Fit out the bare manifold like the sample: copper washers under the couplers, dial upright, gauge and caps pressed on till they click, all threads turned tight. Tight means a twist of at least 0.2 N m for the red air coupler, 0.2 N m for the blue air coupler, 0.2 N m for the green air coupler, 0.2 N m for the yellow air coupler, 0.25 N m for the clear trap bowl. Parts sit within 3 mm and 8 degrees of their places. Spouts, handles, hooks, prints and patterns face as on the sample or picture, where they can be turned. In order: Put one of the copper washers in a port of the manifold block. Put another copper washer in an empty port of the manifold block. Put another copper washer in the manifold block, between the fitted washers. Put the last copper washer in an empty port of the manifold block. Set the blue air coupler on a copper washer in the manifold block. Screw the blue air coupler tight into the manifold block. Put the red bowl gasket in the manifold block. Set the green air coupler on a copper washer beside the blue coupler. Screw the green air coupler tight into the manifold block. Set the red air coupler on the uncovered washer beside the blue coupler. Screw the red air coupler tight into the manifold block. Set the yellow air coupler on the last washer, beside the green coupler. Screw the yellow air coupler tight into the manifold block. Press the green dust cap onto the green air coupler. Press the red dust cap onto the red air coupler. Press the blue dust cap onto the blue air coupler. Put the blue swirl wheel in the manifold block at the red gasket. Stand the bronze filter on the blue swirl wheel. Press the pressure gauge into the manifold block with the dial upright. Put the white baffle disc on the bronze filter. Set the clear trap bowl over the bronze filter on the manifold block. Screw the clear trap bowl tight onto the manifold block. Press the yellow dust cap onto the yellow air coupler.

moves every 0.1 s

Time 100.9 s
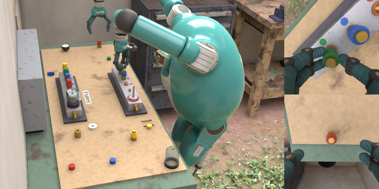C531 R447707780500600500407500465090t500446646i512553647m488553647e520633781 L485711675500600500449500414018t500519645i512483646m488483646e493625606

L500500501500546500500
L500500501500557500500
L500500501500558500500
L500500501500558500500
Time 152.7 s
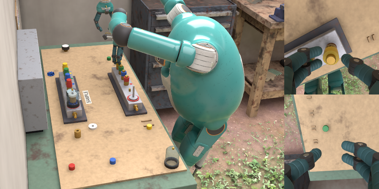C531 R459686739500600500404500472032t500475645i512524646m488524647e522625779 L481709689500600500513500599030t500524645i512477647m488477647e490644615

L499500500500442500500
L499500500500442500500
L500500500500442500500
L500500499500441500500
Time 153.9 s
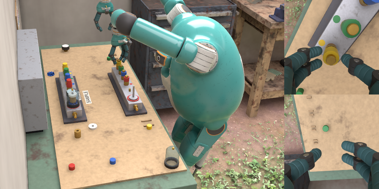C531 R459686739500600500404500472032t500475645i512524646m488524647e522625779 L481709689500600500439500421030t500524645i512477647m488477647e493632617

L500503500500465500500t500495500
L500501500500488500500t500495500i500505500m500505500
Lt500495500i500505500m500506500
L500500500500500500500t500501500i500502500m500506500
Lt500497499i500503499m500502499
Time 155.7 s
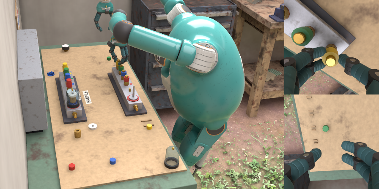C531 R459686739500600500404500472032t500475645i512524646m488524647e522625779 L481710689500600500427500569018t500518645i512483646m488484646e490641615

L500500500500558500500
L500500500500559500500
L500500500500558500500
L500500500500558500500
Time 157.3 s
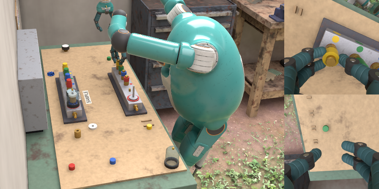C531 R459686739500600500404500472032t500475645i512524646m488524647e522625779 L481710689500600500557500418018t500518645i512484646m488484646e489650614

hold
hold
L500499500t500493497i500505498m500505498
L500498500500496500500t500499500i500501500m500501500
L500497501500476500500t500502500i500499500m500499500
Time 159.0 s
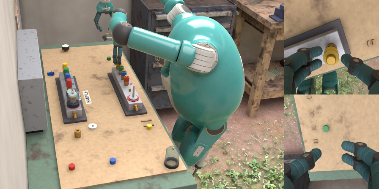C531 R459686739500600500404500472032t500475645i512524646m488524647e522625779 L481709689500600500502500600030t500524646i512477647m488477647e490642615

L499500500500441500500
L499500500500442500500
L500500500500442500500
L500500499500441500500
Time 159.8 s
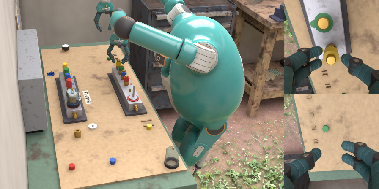C531 R459686739500600500404500472032t500475645i512524646m488524647e522625779 L481709689500600500401500484030t500524646i512477647m488477647e492636616

L500501499500442500500
L500502500500441500500
L500504500500446500500t500496500i500504500m500505500e505488505
L500503500500466500500t500495500i500505500m500506500e504491504
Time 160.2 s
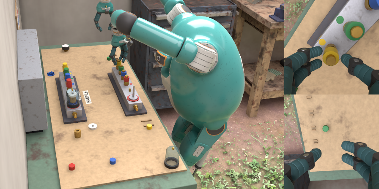C531 R459686739500600500404500472032t500475645i512524646m488524647e522625779 L481710689500600500447500415028t500523646i512478647m488478647e494631618

L500501500500487500500t500495500i500505500
Lt500495500i500505500m500506500
Lt500500499i500501500m500506500
Lt500494498i500504499m500505498
Lt500489496i500508497m500508497
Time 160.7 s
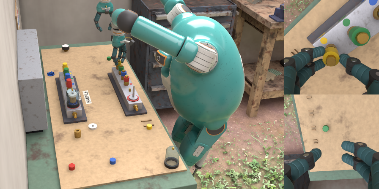C531 R459686739500600500404500472032t500475645i512524646m488524647e522625779 L481710689500600500457500410020t500520645i512482647m488483647e494630618

Lt500488496m500507496
L501500500500504500500
L500500500500525500500t500489496i500508497m500508497
L500500500500547500500
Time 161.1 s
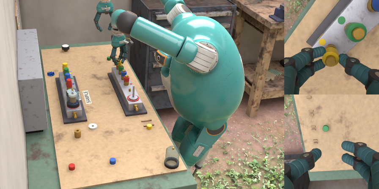C531 R459686739500600500404500472032t500475645i512524646m488524647e522625779 L480710689500600500436500424018t500519645i512483646m488483646e494631618

L500500500500556500500t500488496i500509497m500510497
L500500500500558500500t500487495i500510497
L500500500500558500500
L500500500500558500500t500486494i500511496m500511496
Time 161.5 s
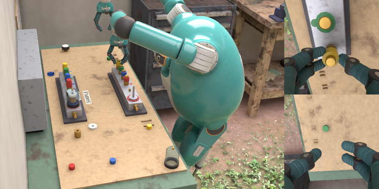C531 R459686739500600500404500472032t500475645i512524646m488524647e522625779 L480710689500600500400500499018t500518645i512483646m488483647e492636616

L500500500500558500500t500485494i500512496m500512496
L500500500500559500500
L501500500500558500500
L500500500500559500500
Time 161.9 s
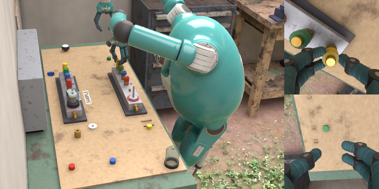C531 R459686739500600500404500472032t500475645i512524646m488524647e522625779 L481711689500600500435500576018t500518645i512483646m488484647e491641616

L500500500500559500500
L500500500500559500500
L500500500500559500500
L500500500500559500500
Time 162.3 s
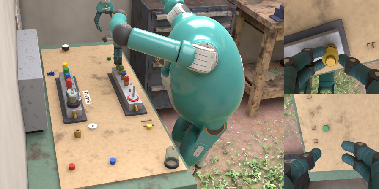C531 R459686739500600500404500472032t500475645i512524646m488524647e522625779 L481711689500600500517500599018t500518645i512483646m488484647e490644615

L500500500500558500500
L500500500500558500500
L500500499500559500500
L499500500500558500500
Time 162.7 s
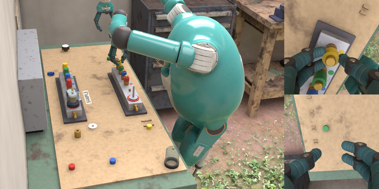C531 R459686739500600500404500472032t500475645i512524646m488524647e522625779 L481711689500600500580500559018t500518645i512483646m488484647e489647615

L499500500500558500500
L499500500500558500500
L499500500500559499500
L499500500500559499500
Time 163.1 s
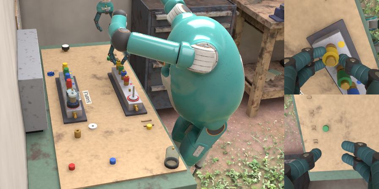C531 R459686739500600500404500472032t500475645i512524646m488524647e522625779 L481711689500600500594500466018t500518645i512483646m488484647e489649614

L499500500500559500500
L500500500500554500500
L500500500500534500500
L500499500500513500500
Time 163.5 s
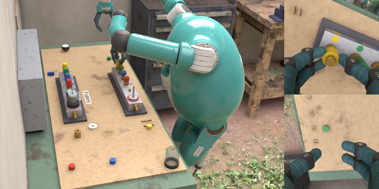C531 R459686739500600500404500472032t500475645i512524646m488524647e522625779 L481711688500600500556500417018t500518645i512483646m488484647e489650614

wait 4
L500499501
hold
hold
Lt500492497i500506498m500506498
L500498501500496500500t500499500i500501500m500501500
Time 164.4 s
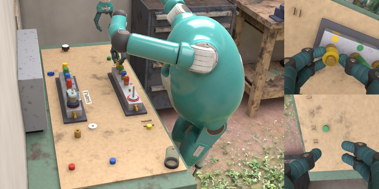C531 R459686739500600500404500472032t500475645i512524646m488524647e522625779 L481711688500600500556500417018t500519645i512483646m488484647e489650614

L501496501500476500500t500501500i500498500m500498500
L501495501500454500500t500502500i500497500m500497500
L500497500500444500500t500503500i500496500m500496500e501491500
L500500500500442500500t500503500i500496500
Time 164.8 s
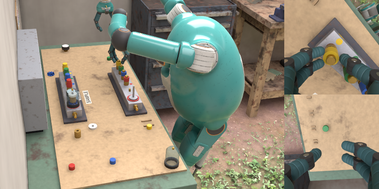C531 R459686739500600500404500472032t500475645i512524646m488524647e522625779 L481709689500600500592500460024t500522646i512480647m488480647e489648615

L500500500500441500500m500496500
L500500500500442500500i500498500
L499500500500441500500
L500500500500441501500
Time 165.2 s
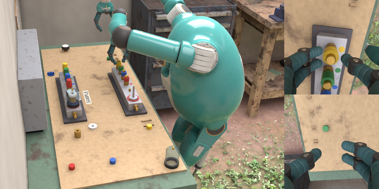C531 R459686739500600500404500472032t500475645i512524646m488524647e522625779 L481709689500600500589500545029t500524646i512478647m488477647e489646615

L500500500500442501500
L500500501500442500500
L499500501500442500500
L500500500500441500500
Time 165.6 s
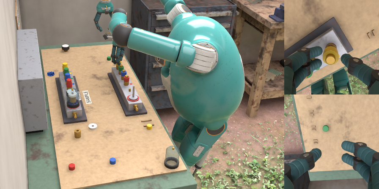C531 R459686739500600500404500472032t500475645i512524646m488524647e522625779 L481709689500600500523500597030t500524646i512477647m488476647e490643615

L500500500500442500500
L499500500500442500500
L500500499500442500500
L500500499500441501500
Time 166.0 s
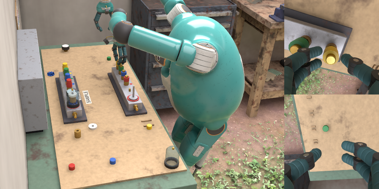C531 R459686739500600500404500472032t500475645i512524646m488524647e522625779 L481709689500600500441500580030t500524646i512477647m488476647e490641615

L500500500500441500500e503488502
L500500500500442500500
L499500500500442500500
L500500499500442500500
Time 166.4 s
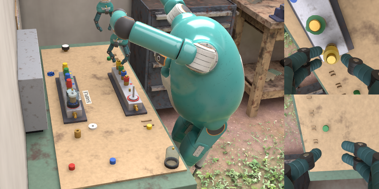C531 R459686739500600500404500472032t500475645i512524646m488524647e522625779 L481709689500600500400500506030t500524646i512477647m488476647e492636616

L500500499500441500500
L500500499500442500500
L500502499500441500500
L501504500500445500500t500495500i500504500m500506500
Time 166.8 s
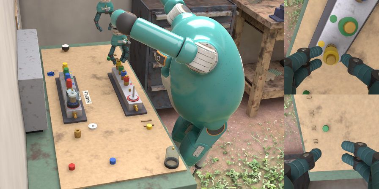C531 R459686739500600500404500472032t500475645i512524646m488524647e522625779 L481710689500600500431500427030t500524646i512477647m488476647e493632617

L501503500500466500500t500494500i500505500
L500501500500488500500t500494500i500505500m500507500
L500500500500498500500t500499500i500505500m500507500
Li500505500m500502499
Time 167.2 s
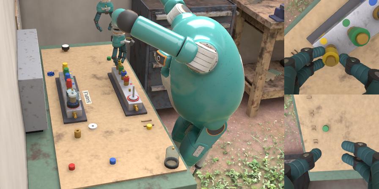C531 R459686739500600500404500472032t500475645i512524646m488524647e522625779 L481710689500600500457500410021t500520646i512482647m488482648e494630618

Lt500490496i500506498m500508497
Lt500473487i500517492m500520491
Lt500460475i500528485m500530484
L500500500500504500500t500458472i500531483m500534482
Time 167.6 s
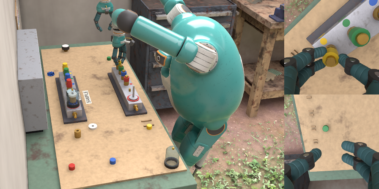C531 R459686739500600500404500472032t500475645i512524646m488524647e522625779 L481711688500600500456500410016t500518645i512485646m488484647e494630618

L500499501500523500500
L500499501500544500500t500460473m500533482
L500499501500554500500
L500499501500556500500
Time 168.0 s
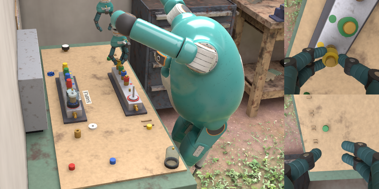C531 R459686739500600500404500472032t500475645i512524646m488524647e522625779 L481711689500600500416500445016t500517645i512485646m488484646e493634617

L500499501500557500500
L500499501500557500500
L501499501500556500500
L501499501500556500500
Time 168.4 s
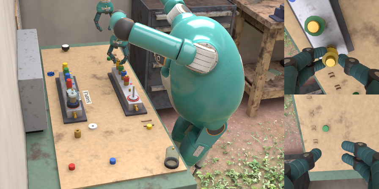C531 R459686739500600500404500472032t500475645i512524646m488524647e522625779 L480711689500600500403500526016t500517645i512485646m488484646e491638616

L501499501500556500500
L501499501500556500500
L501499501500556500500
L501499500500556500500
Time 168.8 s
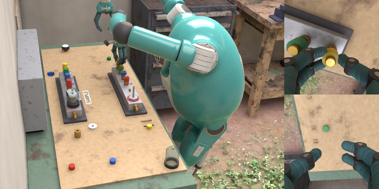C531 R459686739500600500404500472032t500475645i512524646m488524647e522625779 L481711689500600500454500589016t500517645i512485646m488484646e490642616

L501499500500556500500
L501499500500557500500
L501499500500557500500
L501499499500556500500
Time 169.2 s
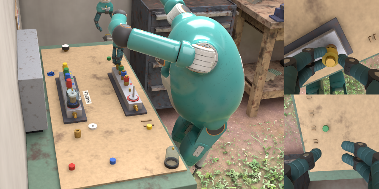C531 R459686739500600500404500472032t500475645i512524646m488524647e522625779 L481711689500600499536501593016t500517645i512485646m488484646e490645615

L501499499500555500500e500502498
L500499499500555499500
L500499499500556499500
L500499499501556500500
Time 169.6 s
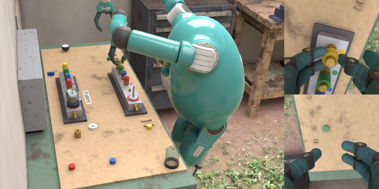C531 R459686739500600500404500472032t500475645i512524646m488524647e522625779 L481711689500600500593500536016t500517645i512485646m488484646e489647615

L500499499500556500500
L499499499500556500500
L499499499500557499500
L499499499500553499500
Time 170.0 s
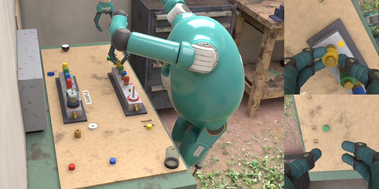C531 R459686739500600500404500472032t500475645i512524646m488524647e522625779 L481711689500600500590500456015t500517645i512485646m488484646e489649614

L499499500500534500500
L500499501500513500500
L501499502500504500500i500533482m500530483
hold
